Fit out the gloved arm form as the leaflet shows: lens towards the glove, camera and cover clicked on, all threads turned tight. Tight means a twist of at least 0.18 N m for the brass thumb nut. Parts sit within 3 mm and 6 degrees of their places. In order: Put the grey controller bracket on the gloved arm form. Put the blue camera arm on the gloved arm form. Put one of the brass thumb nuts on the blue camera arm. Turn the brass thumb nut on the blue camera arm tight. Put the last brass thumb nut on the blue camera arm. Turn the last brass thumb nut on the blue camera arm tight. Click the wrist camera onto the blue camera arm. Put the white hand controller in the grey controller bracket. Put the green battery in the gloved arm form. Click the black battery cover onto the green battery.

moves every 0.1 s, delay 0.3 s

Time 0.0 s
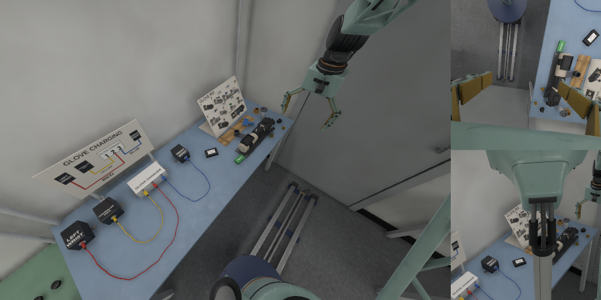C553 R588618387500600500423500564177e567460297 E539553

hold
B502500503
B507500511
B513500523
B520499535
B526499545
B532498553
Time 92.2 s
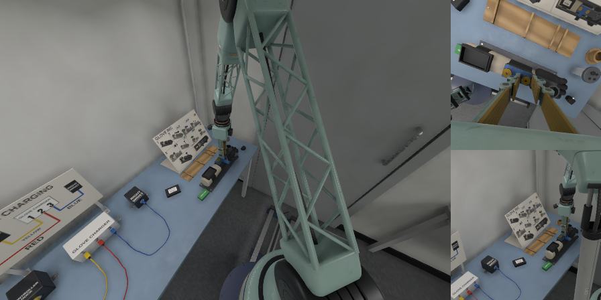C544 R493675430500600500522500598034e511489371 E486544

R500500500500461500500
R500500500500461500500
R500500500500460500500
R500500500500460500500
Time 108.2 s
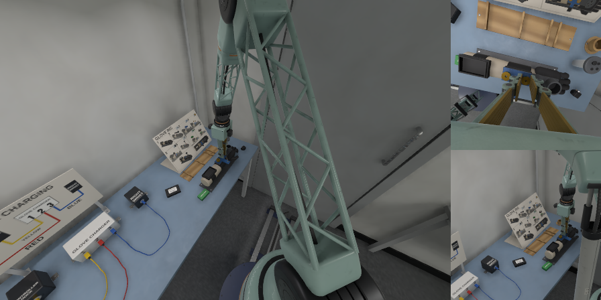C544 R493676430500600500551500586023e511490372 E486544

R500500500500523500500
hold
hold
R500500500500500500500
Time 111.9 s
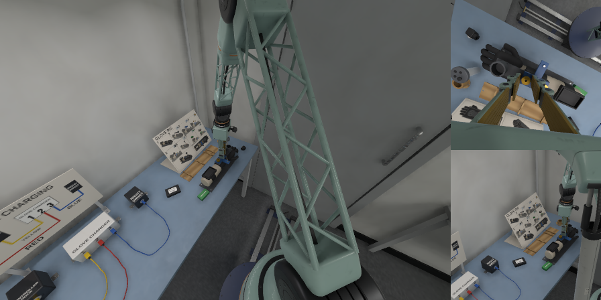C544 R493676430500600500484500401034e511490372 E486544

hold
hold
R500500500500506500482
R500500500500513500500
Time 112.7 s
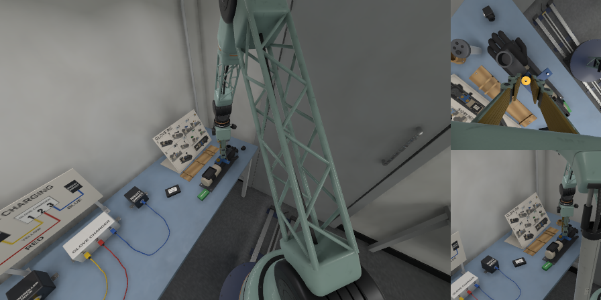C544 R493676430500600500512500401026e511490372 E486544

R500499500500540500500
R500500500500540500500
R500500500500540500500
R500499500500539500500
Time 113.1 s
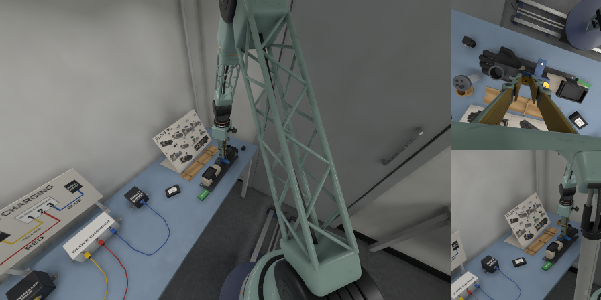C544 R493676430500600500456500410025e511490372 E486544

R500499500500539500500
R500499500500539500500
R500499500500540500500
R500499500500540500500
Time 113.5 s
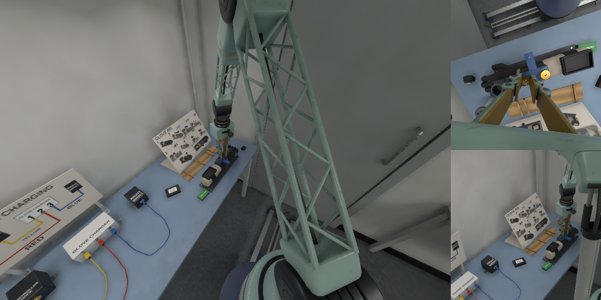C544 R493676430500600500412500452025e511490372 E486544

R500499500500539500500
R500499500500539500500
R500499500500540500500
R499499500500540500500
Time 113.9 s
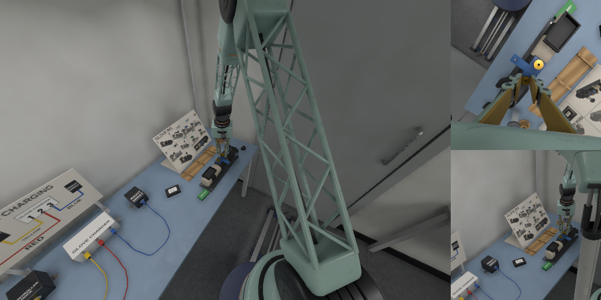C544 R493676430500600500401500511025e511490372 E486544

R499500500500540500500
R500500500500540500500
R500500500501540500500
R500500500501540500500
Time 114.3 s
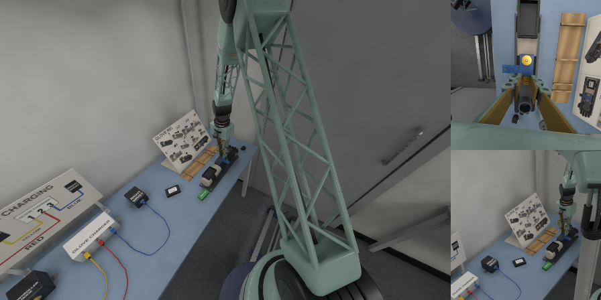C544 R493676430500600500425500566024e510490372 E486544

R500500500500541500500
R500500500500541500500
R500500500500538500500
R500499500500525501500
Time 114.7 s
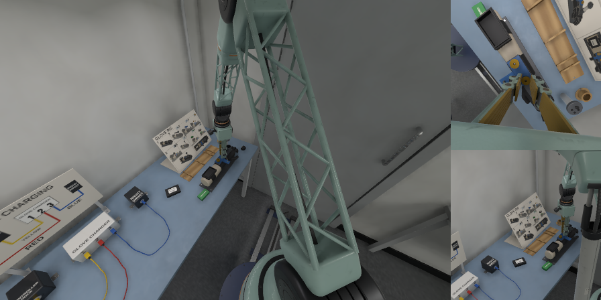C544 R493676430500600500476500597026e510489372 E486544

hold
R500499500500501500500
hold
hold
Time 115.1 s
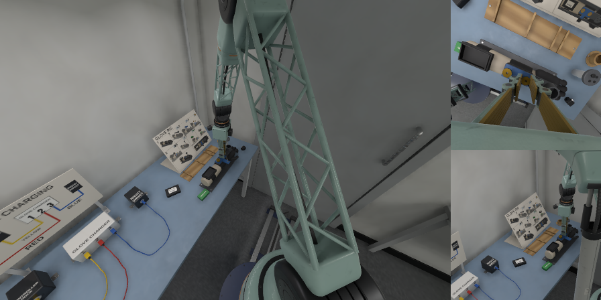C544 R493676430500600500528500596024e511490372 E486544

hold
hold
R501499500
hold
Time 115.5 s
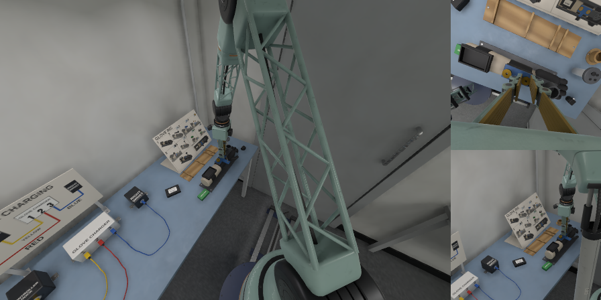C544 R493676430500600500529500596024e510490372 E486544

hold
R501499499500515500500
R501499499500531500500
R500499500500536500500
R500499500500536500500
R500499500500536500500
R500499500500533500500
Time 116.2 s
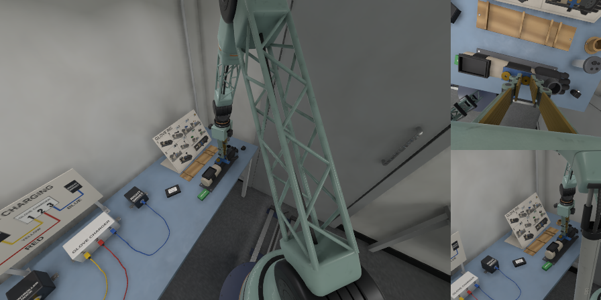C544 R493676430500600500550500587025e511489372 E486544

R500499500500520500500
hold
hold
hold
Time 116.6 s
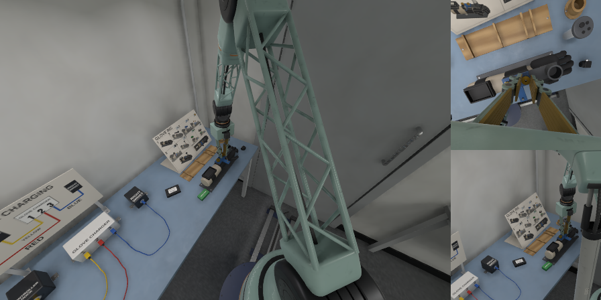C544 R493676430500600500587500549024e511489372 E486544

R500499500499501500525
hold
hold
hold
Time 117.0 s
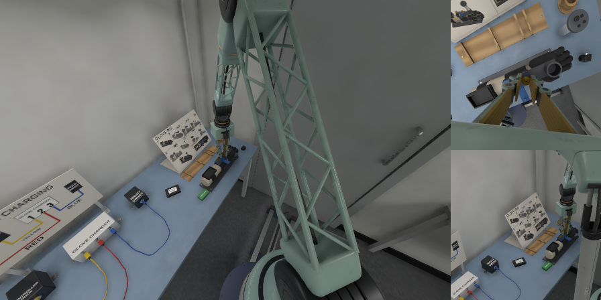C544 R493676429500600501590500545024e511489371 E486544

hold
hold
R500494500
R501483501500499500500
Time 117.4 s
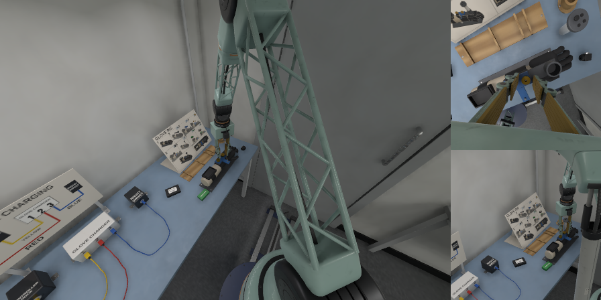C544 R493675430500600500590500544049e511489372 E486544

R506475507500493500500
R514474516500483500500
R522479525500475500500
R527484532500470500500
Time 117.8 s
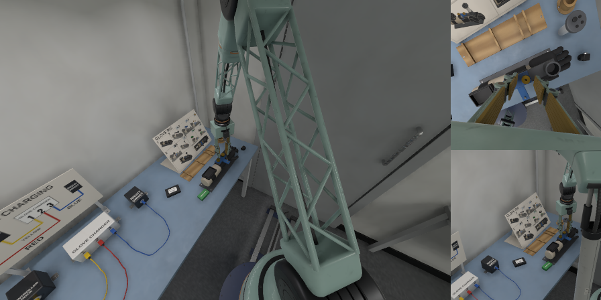C544 R494672430500600500590500544049e511487370 E486544

R531491536500468500500
R533502538500467499500
R535511539500466499500
R534516539501466499500
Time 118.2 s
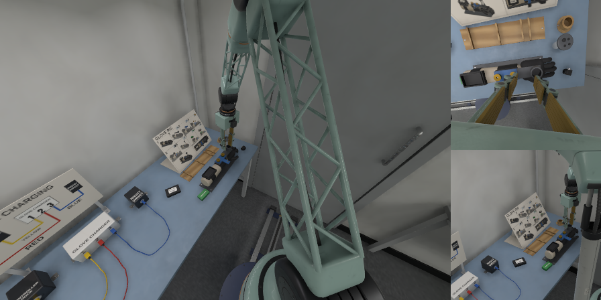C544 R502662440499600500569500572049e519484369 E486544

R533519538502466499500
R530524535502466499500
R527530532502465500500
R524536527502466500500
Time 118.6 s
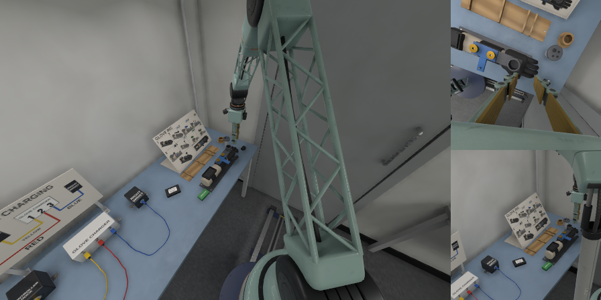C544 R517665456499600498524502597049e528493379 E486544

R520538522503467499500
R515536518503472499500
R512530513503478499500
R508521509503484499500
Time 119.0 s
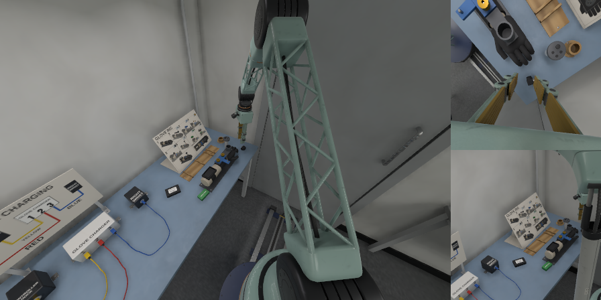C544 R530679472499600498465502594049e537511393 E486544

R505514506502489500500
R502507503501494500500
R501504501
hold
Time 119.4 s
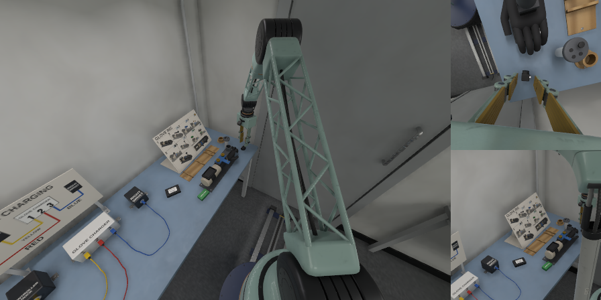C544 R535691477500600499437500578049e539520398 E486544

hold
hold
hold
hold
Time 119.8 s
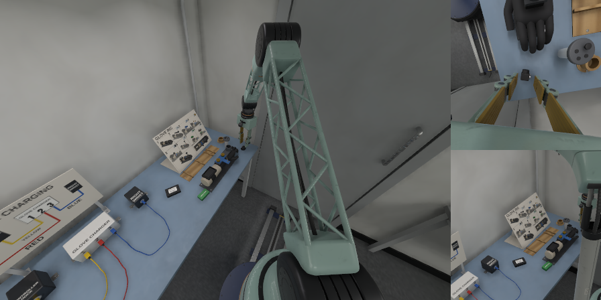C544 R536692477500600500435500576049e539520398 E486544

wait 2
R500511500
R500521500
R500523500
R500518500
